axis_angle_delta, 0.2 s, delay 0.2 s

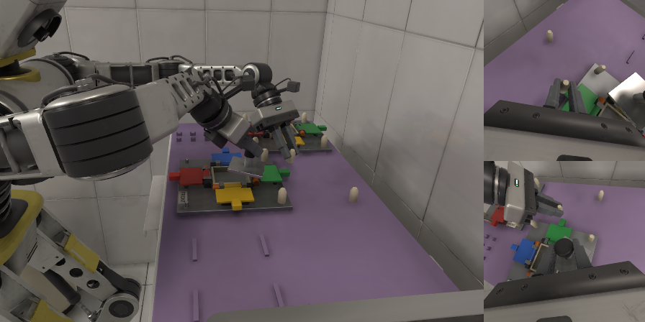R 500 -28 142, 60 38 -71, 49 -87 -5, 32. L 609 43 93, 34 -55 -77, -87 -49 -3, 17. Base. Camera 378 -732 461, 13 89 -44, 99 -13 3

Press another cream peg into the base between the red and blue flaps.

right position: -3.4 6.2 -2.7; rotation: 0.19 -0.48 0.85 17.0; gripper: 0.0
left position: -9.6 3.3 0.0; rotation: 0.00 0.17 -0.99 23.9; gripper: 0.0
base: 0.0 0.0 0.0
